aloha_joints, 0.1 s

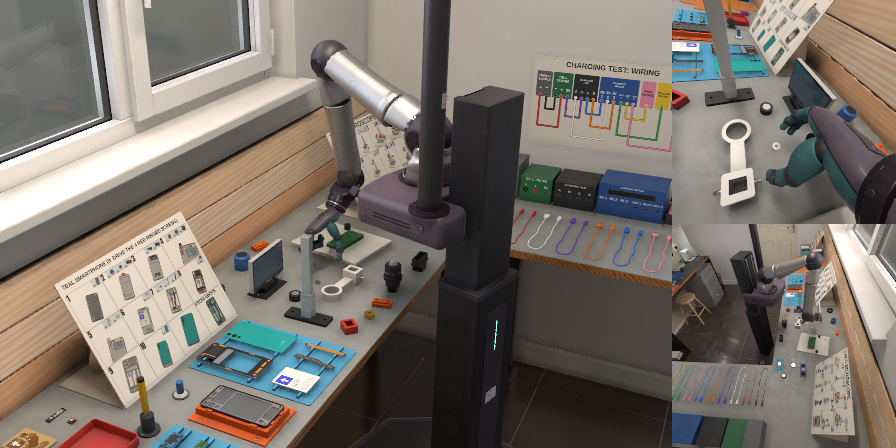R joints 2 69 -13 110 -98 -55 34, 353 57 65, -35 17 -92, 43 90 0, 67, tips 15 6 124, 24 88 125, 6 88 125, -10 40 66, -21 39 59. Torso joints 811. Base. Camera -997 1437 1053, 63 -66 -42, -73 -68 -1
[0.032, 1.200, -0.232, 1.924, -1.705, -0.961, 0.598, 0.70, 0.015, 0.006, 0.124, 0.024, 0.088, 0.125, 0.006, 0.088, 0.125, -0.010, 0.040, 0.066, -0.021, 0.039, 0.059, 0.811, 0.000, 0.000, 0.000]

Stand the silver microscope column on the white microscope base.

[-0.072, 1.221, -0.234, 1.858, -1.864, -1.012, 0.708, 0.70, 0.015, 0.006, 0.124, 0.024, 0.088, 0.125, 0.006, 0.088, 0.125, -0.010, 0.040, 0.066, -0.021, 0.040, 0.059, 0.811, 0.000, 0.000, 0.000]
